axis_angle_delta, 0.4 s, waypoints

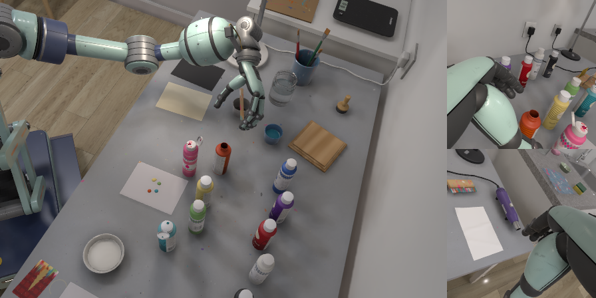R 589 18 1038, 0 0 -100, 100 0 0, 96, tips 15 -12 123, 21 106 124, 4 106 125, -13 107 122. L 369 710 952, 33 -67 -66, -92 -40 -6, 76, tips 15 -1 124, 21 -93 126, 4 -92 125, -12 -93 122. Camera 898 395 1722, -47 28 -83, 35 93 11

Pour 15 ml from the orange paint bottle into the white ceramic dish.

right position: 0.0 0.0 0.0
left position: 1.2 2.8 -5.3; rotation: -0.88 -0.26 0.40 15.4; gripper: 7.6; thumb: 0.0 0.0 0.0; middle: 0.0 0.0 0.0; ring: 0.0 0.0 0.0
